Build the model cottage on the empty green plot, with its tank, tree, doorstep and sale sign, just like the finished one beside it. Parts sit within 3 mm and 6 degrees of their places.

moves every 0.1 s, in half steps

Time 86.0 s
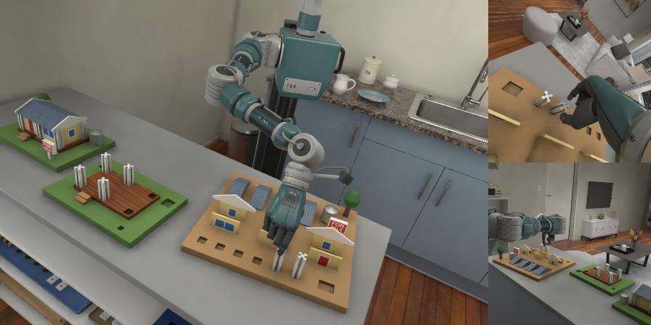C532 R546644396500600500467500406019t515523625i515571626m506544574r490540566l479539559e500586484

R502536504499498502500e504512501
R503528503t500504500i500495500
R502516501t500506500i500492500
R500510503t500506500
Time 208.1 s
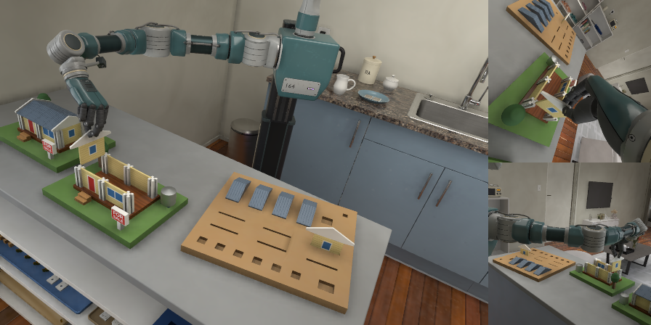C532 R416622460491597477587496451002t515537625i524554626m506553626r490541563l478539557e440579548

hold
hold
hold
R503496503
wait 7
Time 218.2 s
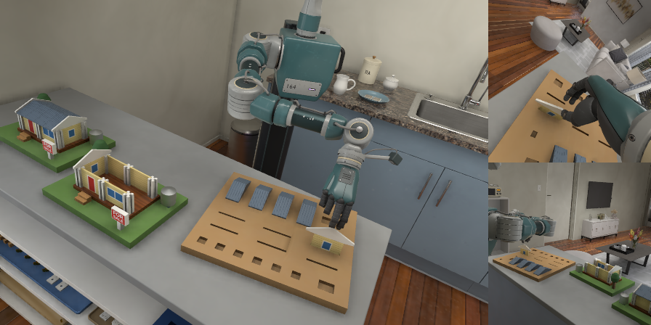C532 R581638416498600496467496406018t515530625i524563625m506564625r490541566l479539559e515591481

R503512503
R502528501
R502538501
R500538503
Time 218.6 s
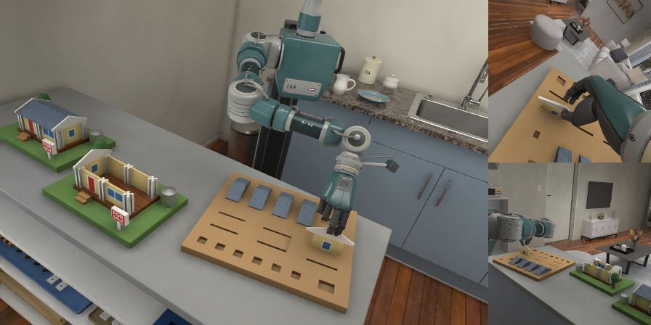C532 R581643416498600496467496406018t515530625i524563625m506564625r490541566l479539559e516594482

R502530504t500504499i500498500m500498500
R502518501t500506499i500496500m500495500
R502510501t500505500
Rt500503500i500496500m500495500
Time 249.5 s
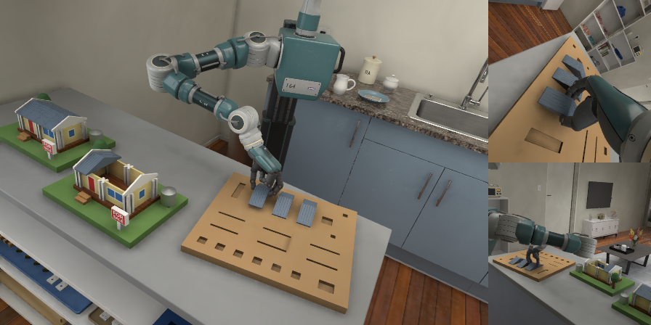C532 R539655465493598480594500467040t515519625i524574625m506574625r490540563l479539557e451598524

R470460496500502500500r500500497l501501498
R444454490500504500500r500501498l500501498
R422454485500504500500
R406458483500506500500
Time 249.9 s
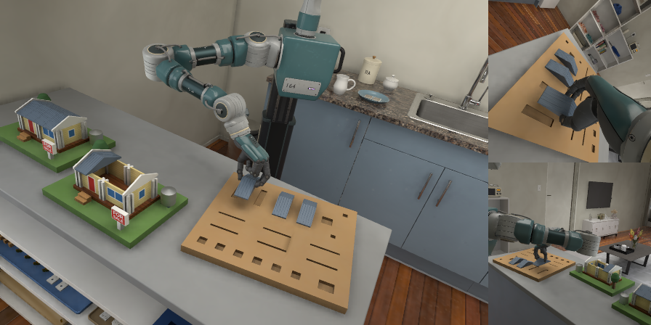C532 R525646463493598480594500465040t515519625i524573625m506574625r490541560l478540555e446592531

R397460481500506500500
R394462481502506501500
R394462481502506501500
R397464481500506500500t501506499r500501499
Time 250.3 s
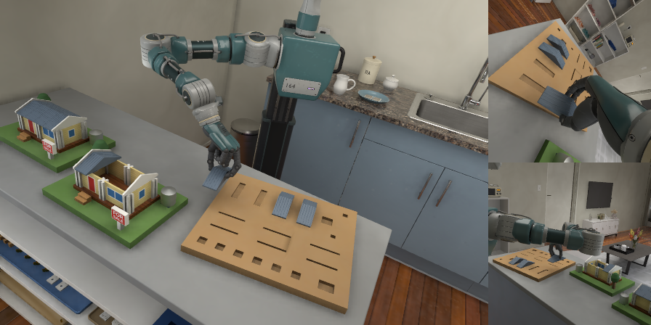C532 R502638458492598481592500460040t515519625i524573625m506574625r490541560l478540555e442586542

R396466482499506502500
R394464481499506502500
R394464481500506500500
R394464481502506501500
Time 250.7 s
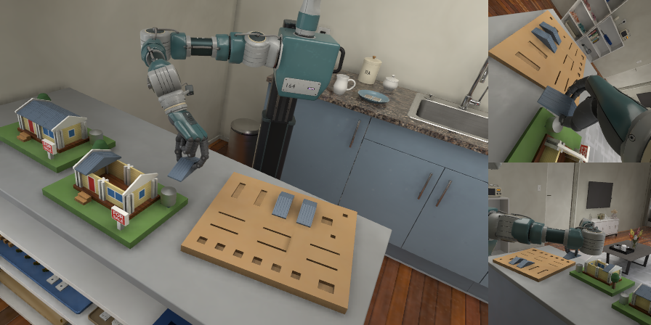C532 R479631453492598481590499457040t515519624i524573625m506573625r490542560l478540554e440583548

R394466481500506503500
R396468482499506502500
R394474481500506500500
R391486481502506501500e503498477
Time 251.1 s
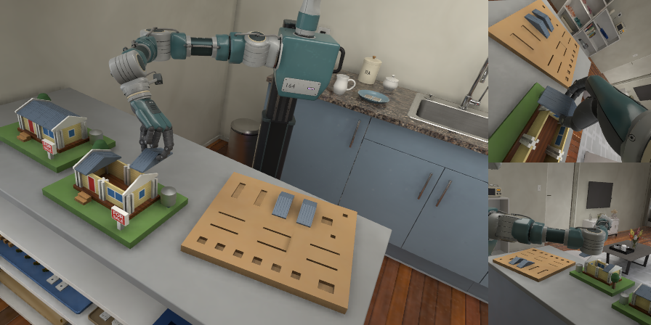C532 R456625449491598482588499453040t516519624i524573625m506573625r490542560l478540554e440582548

R399502482502506501500
R425520488499506502500
R455538495
R483536499
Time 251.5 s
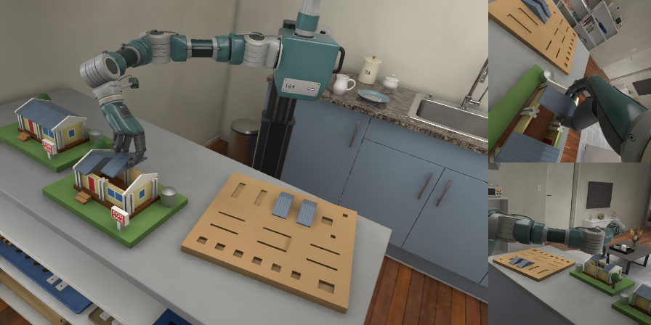C532 R442629446490598482587500450040t516519624i524573625m506573625r490542560l478540554e441583543

R496524502
R503514503
R503508503
hold
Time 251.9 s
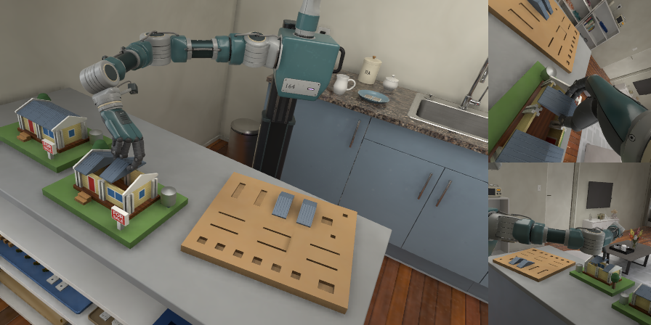C532 R441634446490598482587500450040t516519624i524573625m506573625r490542560l478540554e441584543

hold
hold
hold
R503498503
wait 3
R503500503
R503502503
R503506503499500502500
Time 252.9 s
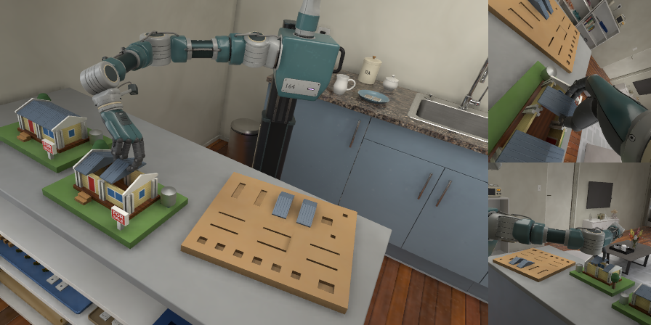C532 R441634446490598482587500450040t516519624i524573625m506573625r490542560l478540554e441584543

R503510503
R503510503
R503510500499498502500
R503510500
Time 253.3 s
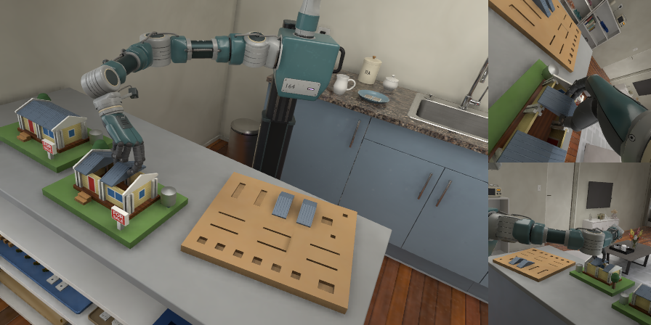C532 R441637445489598481587501451040t516519624i524573625m506573625r490542560l478540554e441585543

R503508503
R503506503
hold
R503500503
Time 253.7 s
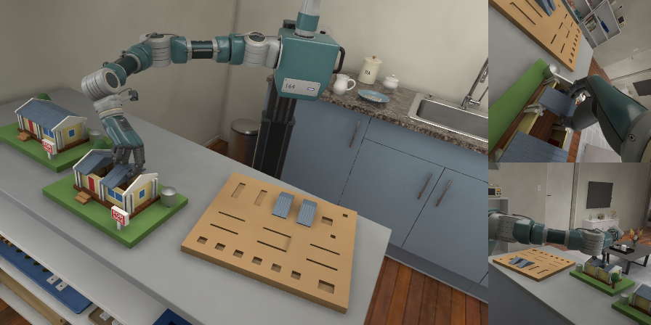C532 R442638445489598481587500451040t516519624i524573625m506573625r490542560l478540554e442585543

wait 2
R503500503t500505500i499497500m500498500
R503502503t500502500i500499500m500499500
Rt500499500i500501500m500501500
Rt500499500i500502500m500501500
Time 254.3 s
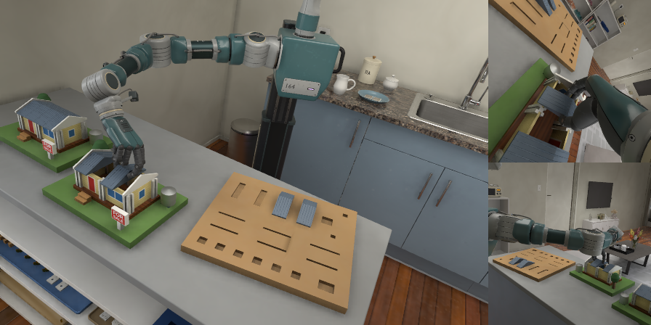C532 R442639445489598481587500451042t515517625i524574625m506574626r490542560l478540554e442585543

Rt500498500i500502500m500502500
Rt500498500i500503500m500503500
Rt500495500i500506500m500506500r500500501l500500501
Rt500494500i500507500m500507500r500499503l500499502
Rt500496500r500499505l501499504
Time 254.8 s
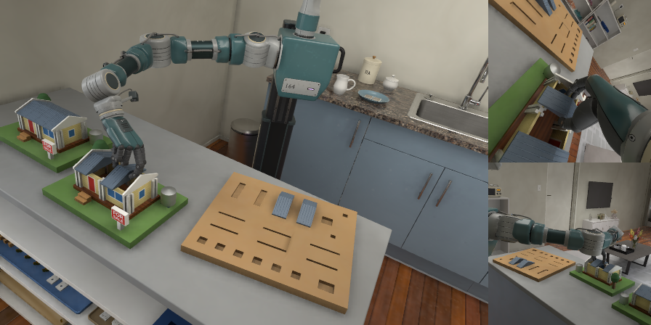C532 R442639445489598481587500451053t515512625i524581625m506580626r490541561l478540555e442585543

Rr500498503l501499503
Rr500500502
Rt500498500i500502500m500502500r500500502l500500501
Rt500495500i500505500m500505500
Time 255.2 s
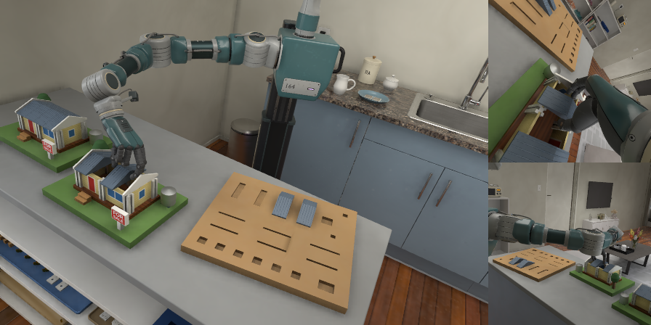C532 R442639445489598481587500451059t515510625i524584625m506584626r490540565l479539559e442585543

R502498504498500499500l500500501
R502494504493498489500
R501490506490496481500
R498488506485494475500
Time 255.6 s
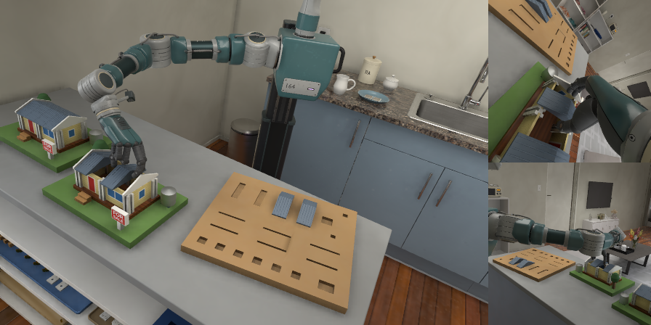C532 R442638446498597476588490453067t515506625i524587625m506587626r490540566l479539560e441586544

R498488506483492471500
R498488506483494471500
R505488504485494475500
R515492497490496484500
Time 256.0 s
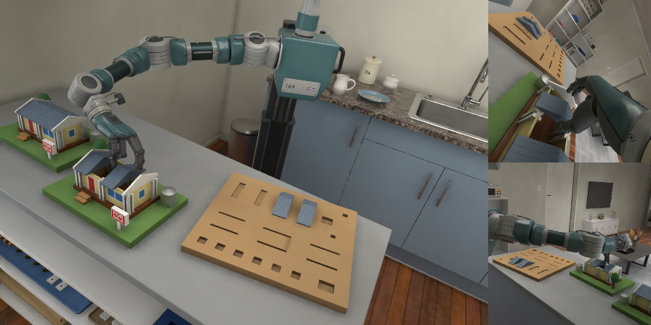C532 R442635446519592465585467460067t515506625i524587625m506588626r490540566l479539560e442588544

R530496488
R534500484
R533504485503500505500
R522508489510504516500
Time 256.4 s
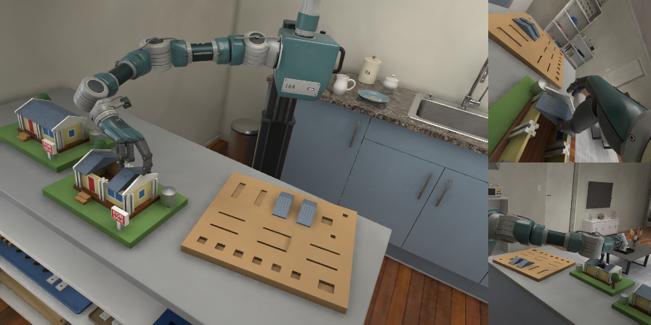C532 R448636442518592466586469459067t515506625i524587625m506588626r490540566l479539560e442589542

R514512496515506525500
R508516496517508529500
R508516496516508531500
R508514496513506526500
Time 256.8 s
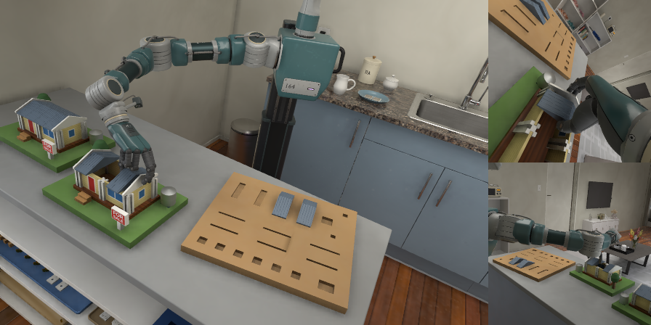C532 R449640441496597477588493452067t515506625i524588625m506588626r490540566l479539560e442587541

R507510498510506519500t500501500i500497500m500497500e503492487
R500504503507504511500i500499500m500499500
R498500506t500505500i499497500m500497499r500500498l500501498
R499498504t500503500i500496500m500496500r499500500l501500500
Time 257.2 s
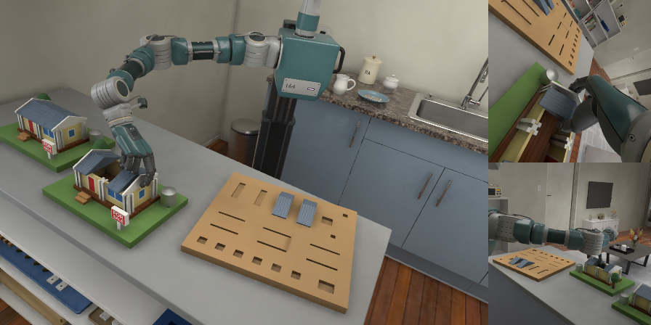C532 R448642442489598481587500450061t515509625i524585625m506585625r490540565l479539558e442586540

R504498501t500503500i500495500m500495500r500500501l500500501
R507498498t500503500i500495500m500495500r500500501
R508498499m500497500
Rt500503500
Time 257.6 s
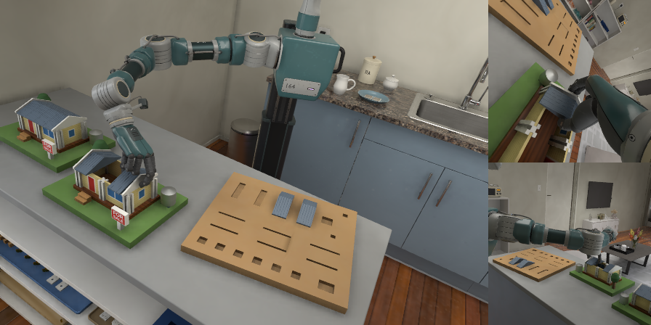C532 R449642441489598481587500450053t515512625i524580625m506580625r490540566l478539560e443586539

Rt500501500i500501500m500501500
R503498503i500502500
R504498501
R507498498m500501500
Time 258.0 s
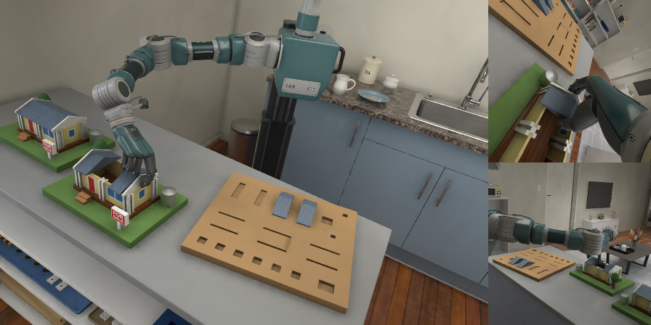C532 R449641441489598481587500450054t515512625i524581625m506581625r490540566l478539560e443586540

R508498499
R507498501
hold
hold
R500496503
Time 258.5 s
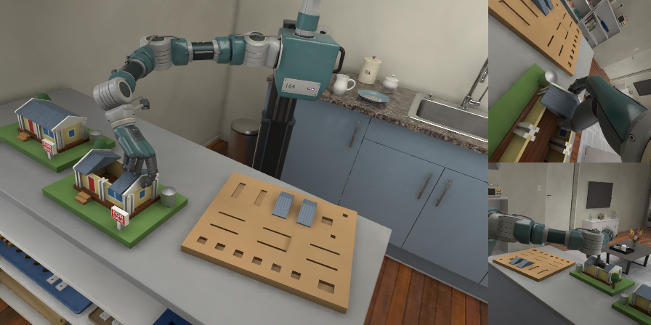C532 R450641440489598481587500450055t515512625i524581625m506581625r490540566l478539560e443586539

R499494504
R499488504
R500484503
R502486501
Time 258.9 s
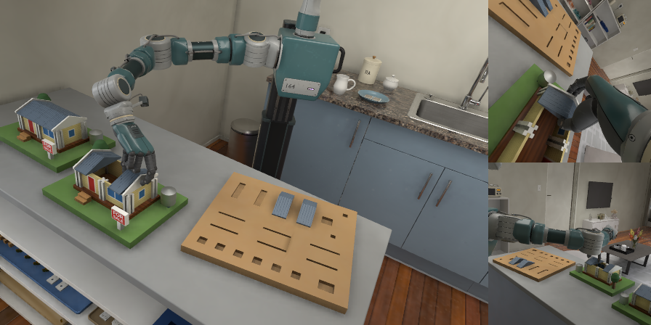C532 R450639441489598481587500450055t515512625i524581625m506581625r490540566l478539560e443586540

R503488503
R503476503
R510460503t500501500
R541462507499498502500
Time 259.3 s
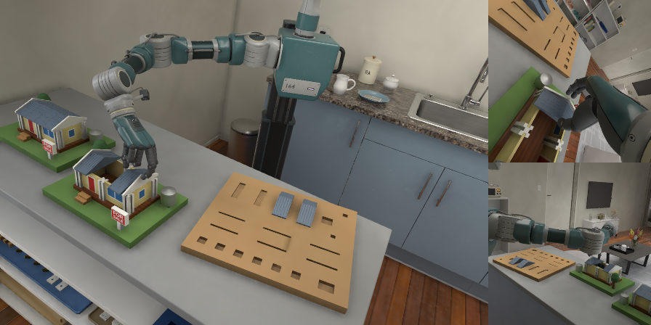C532 R451634441489598481587500450054t515512625i524581625m506581625r490540566l478539560e442585540

R575478509496496502500
R601492512496496502500
R612502514496496502500
R615508514496494502500m500499500
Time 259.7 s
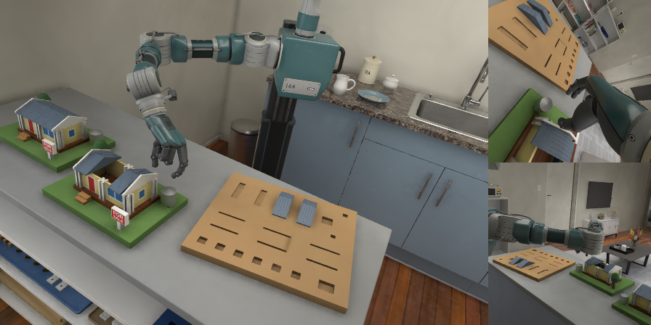C532 R472633443488597478588501453054t515513625i524581625m506581625r490540566l478539560e442584543

R615510514496494502500e501500496
R617512515496496502500e504500485
R617512515496496502500e505502481
R617514515496494502500
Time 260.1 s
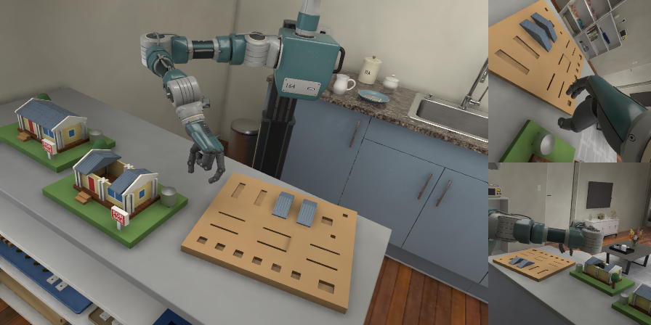C532 R493635446487596475590501455054t515513625i524581625m506581625r490540566l478539560e442585540

R615512514494494501500
R617514515496494502500
R617514515496496502500
R617514515496496502500
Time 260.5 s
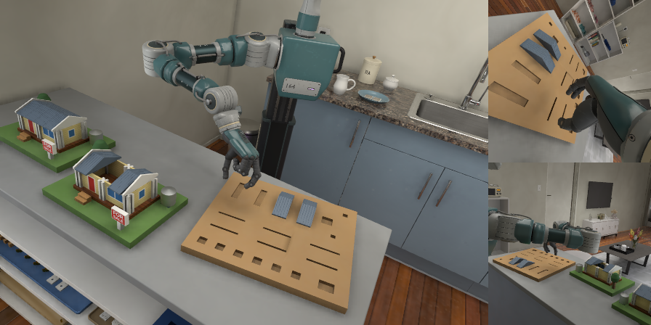C532 R520639449486595471591501459054t515513625i524581625m506581625r490540566l478539560e446588530

R615514514494494501500
R615514514494494501500
R615514517496496502500e547522433
R615514517496496502500
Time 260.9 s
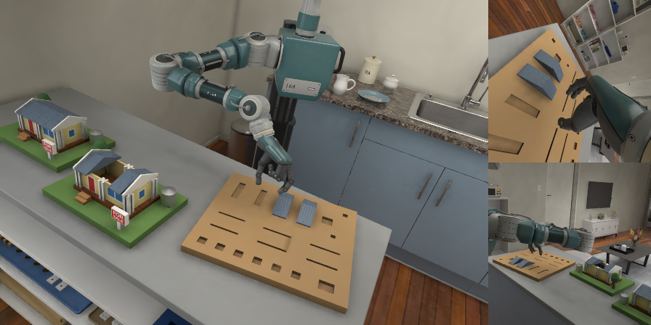C532 R541641451487594468593501462054t515513625i524581625m506581625r490540566l478539560e455593516

R615514514494494501500
R615518517496494502500
R611518516496496502500
R594518512496496502500
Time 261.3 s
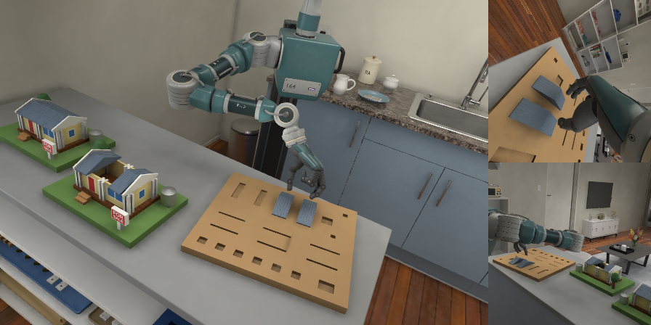C532 R568646454487593465594501466054t515513625i524581625m506581625r490540566l478539560e471600502

R569518510e549520468
R539516506e527510483
R517516504
R505512504498498499500
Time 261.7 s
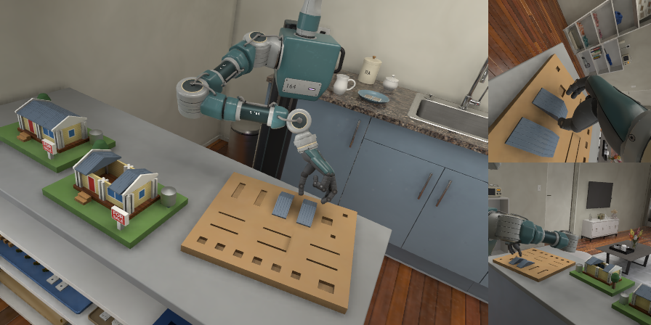C532 R575649455487592464594501467053t515513625i524581625m506581625r490540566l478539560e478604497

R502508501
hold
hold
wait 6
R500500503
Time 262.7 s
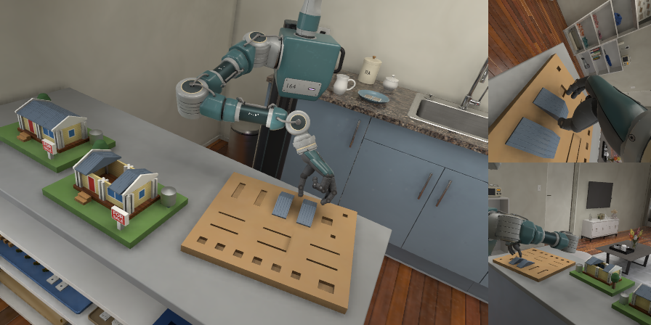C532 R575650455487592463594500467053t515513625i524581625m506581625r490540566l478539560e478604498

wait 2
R502500501
hold
R502498501
R492490501500502500500
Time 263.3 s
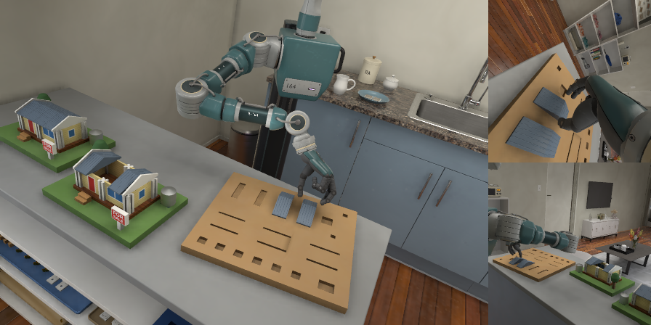C532 R575650455487592463594500467053t515513625i524581625m506581625r490540566l478539560e478604498

R478478498503502500500
R454474496504502498500
R434474493504502498500t500497500i500503500m500503500
R412474491507504498500t500494500i500506500m500507500
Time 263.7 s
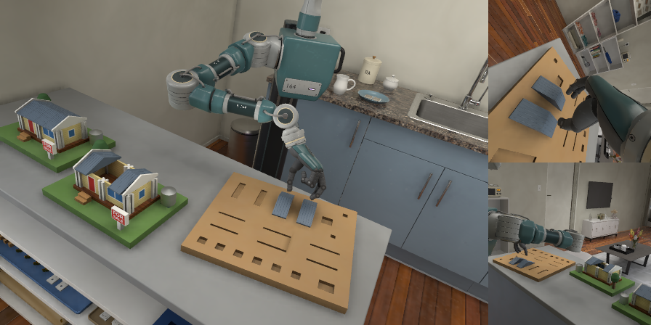C532 R563645453488593466594500466057t515511625i524583625m506582625r490540566l478539560e470600502

R398474486510504498500
R390478486511506496500
R389480487509506495500
R389480487508504496500
